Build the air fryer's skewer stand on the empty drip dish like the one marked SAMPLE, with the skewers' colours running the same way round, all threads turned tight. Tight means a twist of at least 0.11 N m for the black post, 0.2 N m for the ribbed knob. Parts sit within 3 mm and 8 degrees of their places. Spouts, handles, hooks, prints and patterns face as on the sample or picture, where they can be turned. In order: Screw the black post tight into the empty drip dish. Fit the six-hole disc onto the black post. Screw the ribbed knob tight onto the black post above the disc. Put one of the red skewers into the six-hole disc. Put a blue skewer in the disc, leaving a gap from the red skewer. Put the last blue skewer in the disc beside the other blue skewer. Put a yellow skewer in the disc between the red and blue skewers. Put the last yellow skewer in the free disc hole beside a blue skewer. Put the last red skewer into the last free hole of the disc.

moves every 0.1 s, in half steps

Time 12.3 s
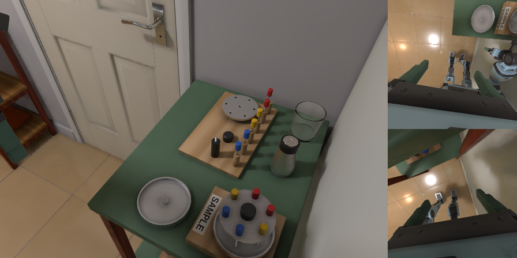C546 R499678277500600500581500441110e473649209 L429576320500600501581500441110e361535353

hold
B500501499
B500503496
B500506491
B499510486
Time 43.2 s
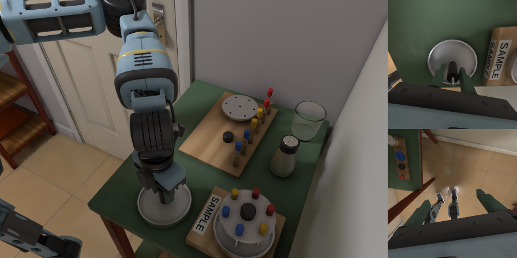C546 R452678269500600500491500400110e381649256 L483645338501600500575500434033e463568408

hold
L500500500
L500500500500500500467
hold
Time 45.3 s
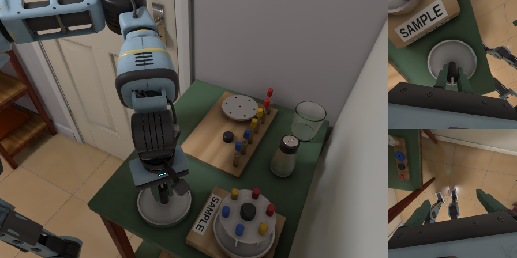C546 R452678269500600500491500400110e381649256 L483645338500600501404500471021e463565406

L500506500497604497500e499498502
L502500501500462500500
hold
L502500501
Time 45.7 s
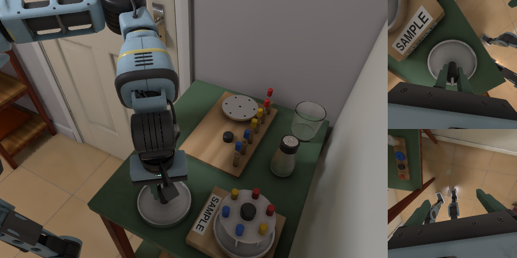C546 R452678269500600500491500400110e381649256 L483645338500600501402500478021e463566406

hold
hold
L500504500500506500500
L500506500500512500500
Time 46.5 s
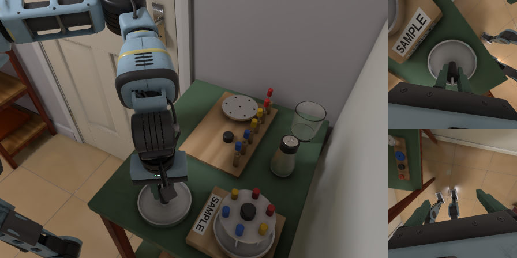C546 R452678269500600500491500400110e381648256 L484645338500600501400500494021e463566407

L500508500500522500500
hold
hold
L497504501
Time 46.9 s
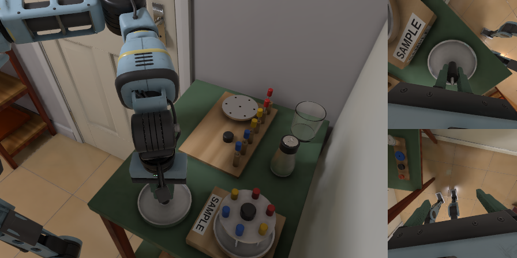C546 R452678269500600500491500400110e381649256 L484645338500600501400500502021e463566407

L497500501500504500511
hold
L500500500
hold
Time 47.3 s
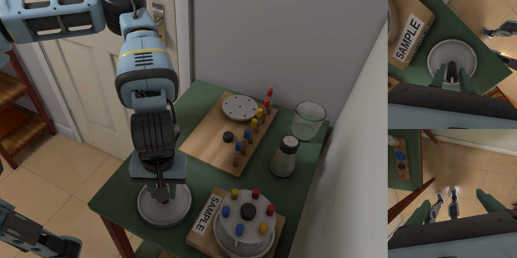C546 R452678269500600500491500400110e381649256 L483645338500600501400500504032e463566407

hold
L500490500
L500478500e500482500
L500460500e498472504
L500448500e497470507
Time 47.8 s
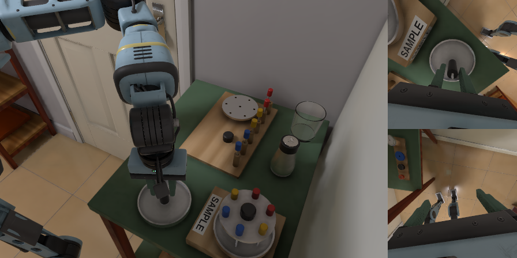C546 R452678269500600500491500400110e381649256 L483641338500600501400500504032e463563407

L502442501501500498500e495468507
L504448506504500491528
L518462523510498476500
L532478542516492461500
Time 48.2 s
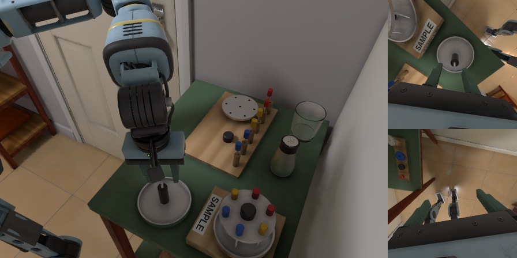C546 R452678269500600500491500400110e381648256 L485630340509599504400509503054e462556409

L546488565520484452500
L557496585521478450500
L562502594519472451500e488490523
L561506598515468454500
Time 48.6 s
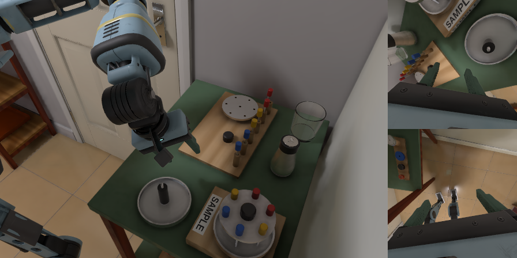C546 R452678269500600500491500400110e381648256 L497628357541588523411544492060e459552414

L559508597515466459500
L556510598515466461500
L557510596515468459500
L556512598515468454500
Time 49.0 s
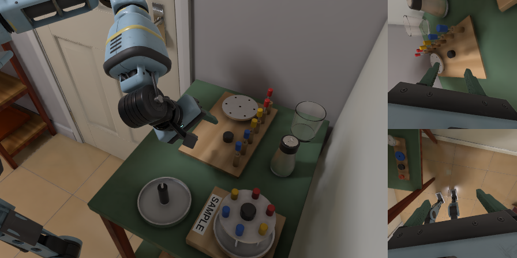C546 R452678269500600500491500400110e381648256 L509630379558569544433571478060e458556418

L553512594517470451500e501548507
L549512588520472448500e503556499
L540514574521480450500e507552488
L532512553519488456500
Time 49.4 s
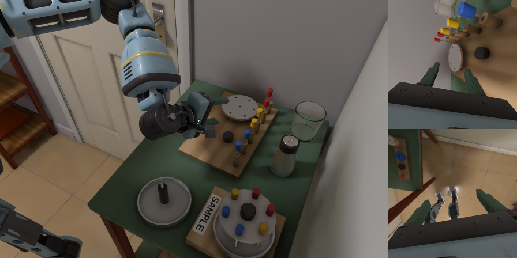C546 R452678269500600500491500400110e381648256 L520632398567537564469593480060e458566418

L519516532513492469500
L509510515508496482500e501532492
L502508505504500491500
hold
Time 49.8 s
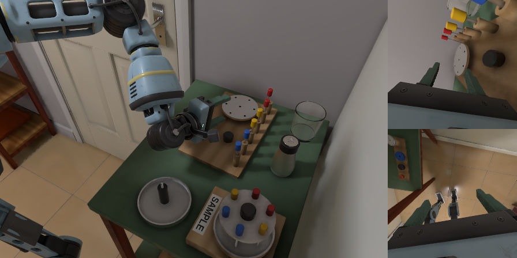C546 R452678269500600500491500400110e381649256 L523635402570521568485598486060e459573416

hold
hold
L503510503499500502500
L508520508e496520505
L511524511e492530508
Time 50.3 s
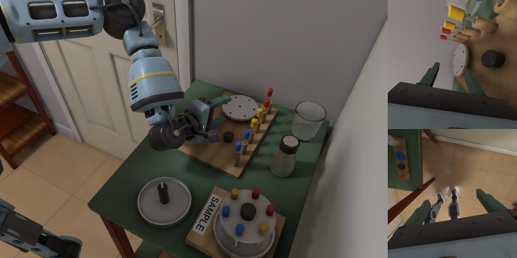C546 R452678269500600500491500400110e381649256 L523637403570521568485598485060e458575417

L513522514e493524506
L515514515
L515506515
L515502515499500502500
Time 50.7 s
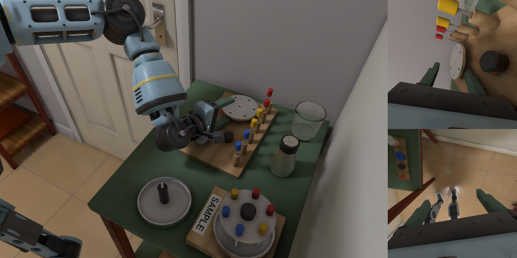C546 R452678269500600500491500400110e381649256 L527640406570521568485598486060e457579418

L512502514
L508500508500500500500
hold
hold
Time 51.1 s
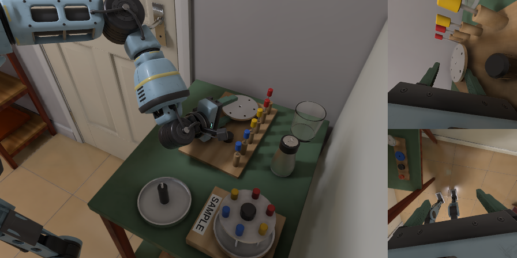C546 R452678269500600500491500400110e381649256 L528640408570521568484598485060e457579418

L500500500500500500460
L500500500500500500460
L500500500500500500460
L500500500500500500463
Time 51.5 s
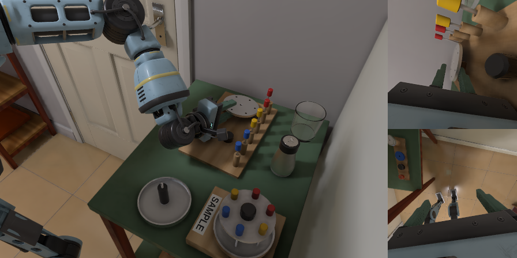C546 R452678269500600500491500400110e381649256 L528640408570521568484598485023e457579418

hold
hold
hold
hold
L500488500
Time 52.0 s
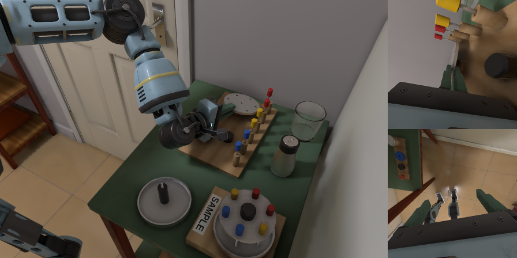C546 R452678269500600500491500400110e381649256 L528640408570522568484598485007e457579418

L500476500
L499464497501506498500
L496458490502514496500
L483460473501530494500e471488547
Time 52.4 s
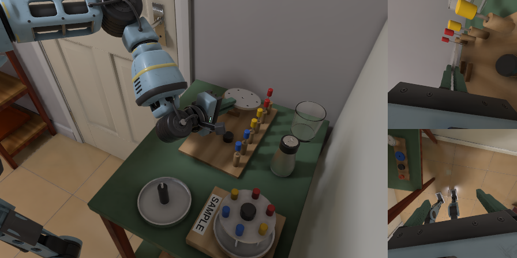C546 R452678269500600500491500400110e381649256 L528633407573521565484598486007e456574422

L468466452501546492500e456502564
L451474431500556489500e450512566
L438480417500560489500e450516557
L430484409500558489500e452522547
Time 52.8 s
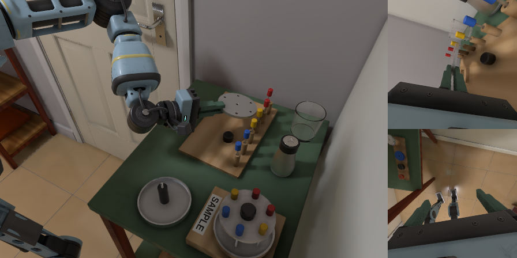C546 R452678269500600500491500400110e381649256 L518628393594516531486599492007e446576435

L426486408500552489500e464518533
L424494409501548492500e474524521
L423494411501544494500e479524515
L421496410499546493500e477528514
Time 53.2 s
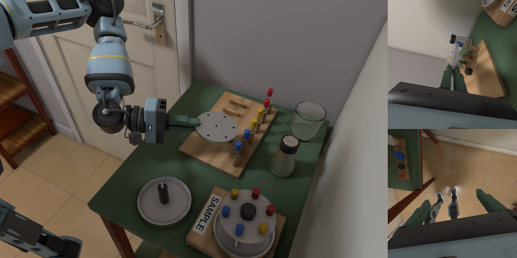C546 R452678269500600500491500400110e381649256 L502626374599511496489599497007e439580441

L421496410499548491500e476528511
L419500409499552491500e479524508
L420502412499554491500e478522510
L432508425499552491500
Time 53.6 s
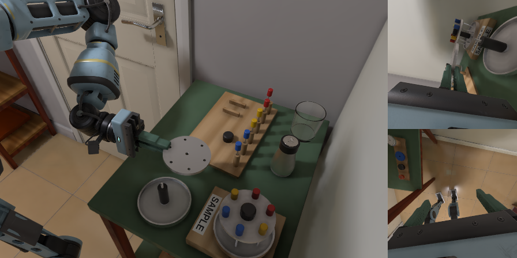C546 R452678269500600500491500400110e381649256 L485625354591505459495600499007e434586443

L443510439499548491500
L463514460501536494500
L481516479501522498500
L491512492500512500500e492506503
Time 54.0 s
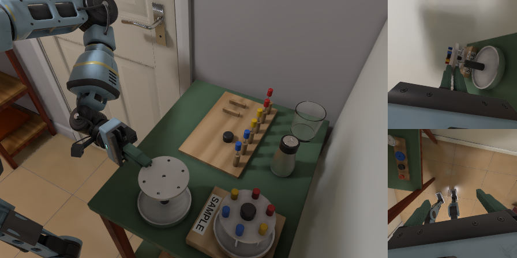C546 R452678269500600500491500400110e381649256 L476628345577501436499600500007e433586445

Le492506503
L500500500
hold
hold
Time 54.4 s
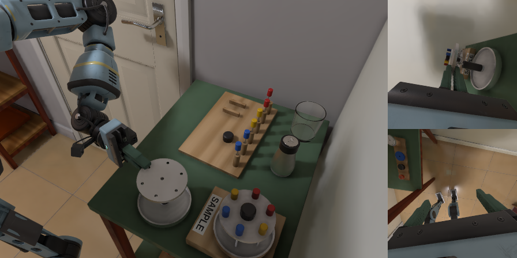C546 R452678269500600500491500400110e381649256 L476628345576501435499600500007e432587445

hold
L500502500499500497500
L498506499497500497500
L497508501
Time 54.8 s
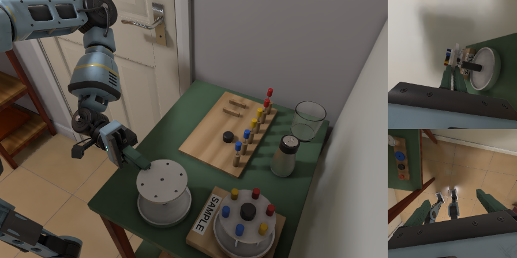C546 R452678269500600500491500400110e381649256 L476629345576500435500600500007e432588445

L497510501
L498510499499500497500
L500510500
L500510500
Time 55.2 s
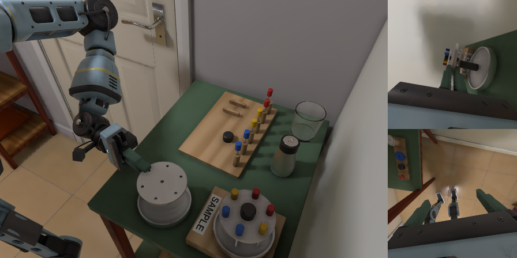C546 R452678269500600500491500400110e381649256 L476632345576499435501600499007e432589444

L500510500
L500512500
L501494498
hold
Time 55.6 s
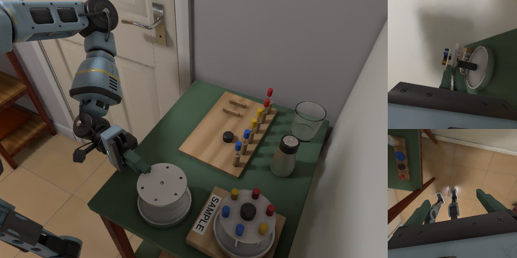C546 R452678269500600500491500400110e381649256 L475632345576499435501600499007e432590444

hold
L500498500
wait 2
L500500500
L500502500
L500504500
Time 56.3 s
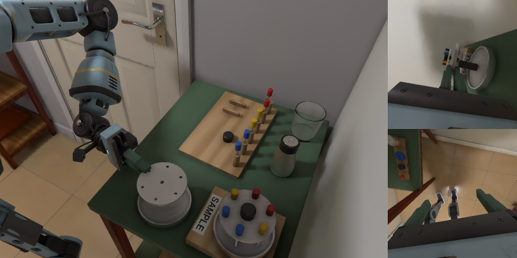C546 R452678269500600500491500400110e381649256 L475632345576499435501600499007e432590444

L500504500
L500504500
L500504500
L500506500
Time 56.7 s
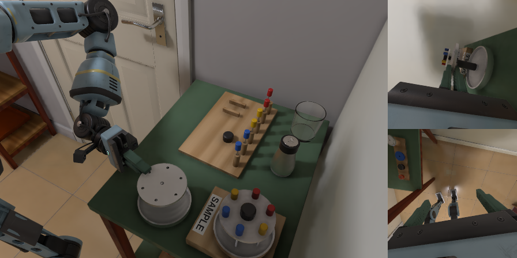C546 R452678269500600500491500400110e381649256 L475633345576499434501600499007e432590443

hold
L500504500
L500504500
L501504498
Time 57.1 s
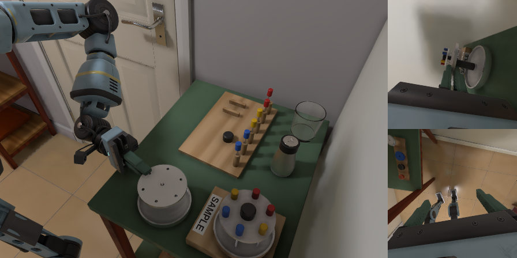C546 R452678269500600500491500400110e381649256 L475634345576499434501600499007e432591443

L500504500
L500504500
L500504500
L500504500
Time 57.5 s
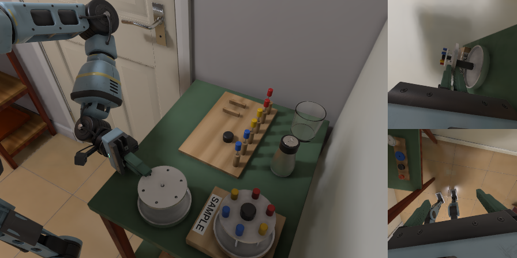C546 R452678269500600500491500400110e381649256 L475635345576499434501600499007e432592443

L500504500
L500504500
L500506500
hold
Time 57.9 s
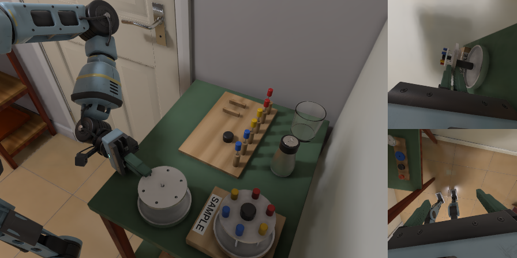C546 R452678269500600500491500400110e381649256 L475636345576498435502600499007e433592442

hold
L500504500
hold
L502504501
L503506499
L501506498
L498504499
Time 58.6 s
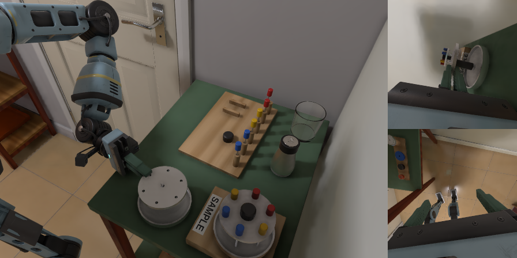C546 R452678269500600500491500400110e381649256 L475636345576497435502600498007e433593442

hold
hold
L497506501501500503500
L498506504
hold
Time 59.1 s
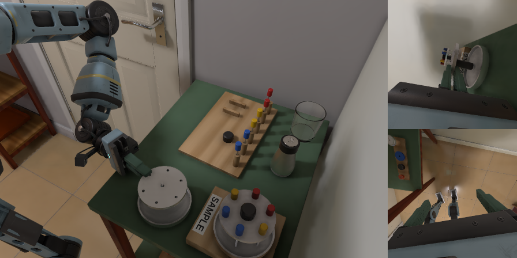C546 R452678269500600500491500400110e381649256 L475636345576497435502600498007e432593442

L500504504
L503506503
hold
L504506502
L504504500
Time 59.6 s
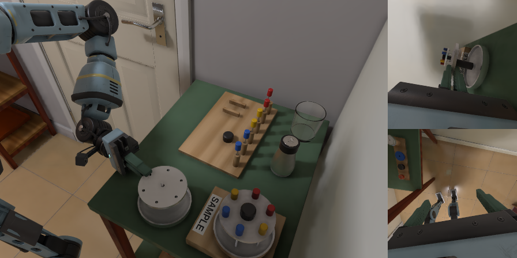C546 R452678269500600500491500400110e381649256 L475636345575497434502600498007e432592443

L505506498
L503506497
L503504497
L502504496
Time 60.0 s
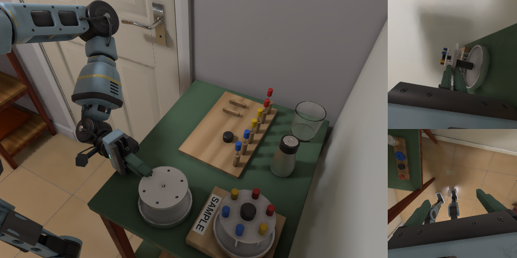C546 R452678269500600500491500400110e381649256 L476636345576497435502600498007e433593442

L498506495
L497504497
L494504498
hold
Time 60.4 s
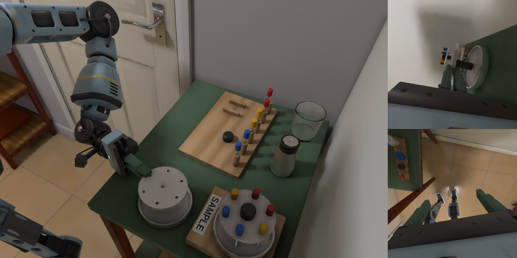C546 R452678269500600500491500400110e381649256 L476636344576498435502600498007e433593442

L494506499
L492506499
L493504501
L492504503
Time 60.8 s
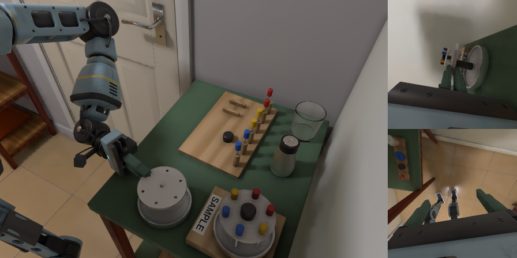C546 R452678269500600500491500400110e381649256 L475636344576498435502600498007e432593442

L494506504
L498506506
L499506506
L501506509
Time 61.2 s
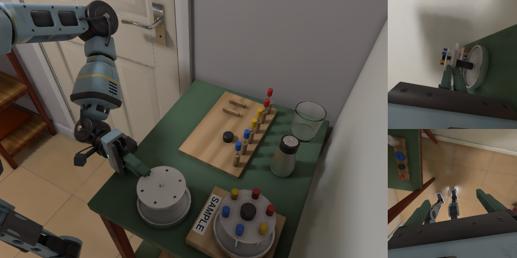C546 R452678269500600500491500400110e381649256 L475636345575497434502600498007e432593443

hold
L503506508
L505506509
L508506508
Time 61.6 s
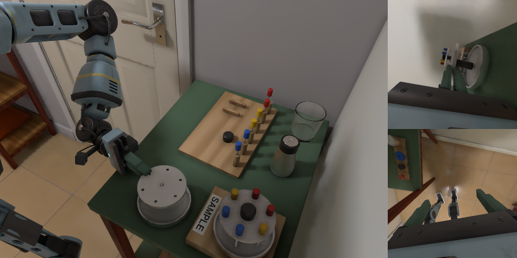C546 R452678269500600500491500400110e381649256 L475636345575497434502600498007e431592443

L507506505
L507506503
L508506501
L507506499
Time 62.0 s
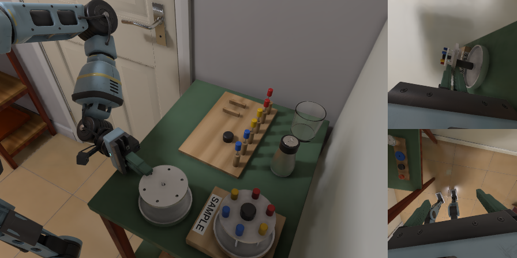C546 R452678269500600500491500400110e381649256 L476636345575497434502600498007e432592443

L505506498
L504504495
L502506494
L502506494
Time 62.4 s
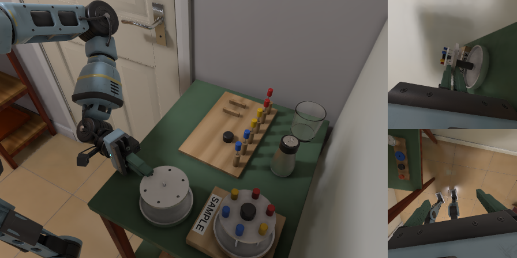C546 R452678269500600500491500400110e381649256 L476636345576497435502600498007e432593442

L501504494
L499504493
L496504494
L496504494
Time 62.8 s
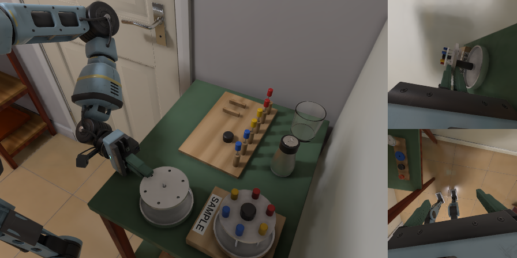C546 R452678269500600500491500400110e381649256 L476636344576497435502600498007e432593442

L494504493
L492504492
L493504497
L492506499
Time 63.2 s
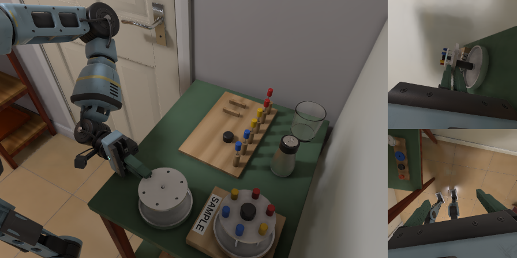C546 R452678269500600500491500400110e381649256 L476636344576498435502600499007e433594442

hold
L493504501
L490504502
L492506503
